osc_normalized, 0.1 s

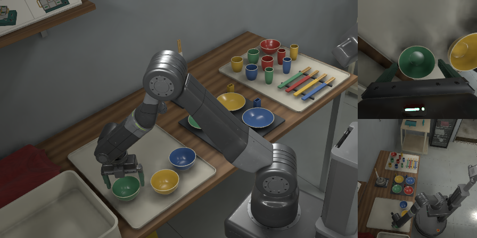R 540 194 66, 0 0 -100, -76 -64 0, 110. Base. Camera -329 764 1155, 54 -55 -63, -77 -63 -11

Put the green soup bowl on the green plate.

[0.000, 0.001, -0.029, 0.000, 0.000, 0.000, -1.00, 0.000, 0.000, 0.000]
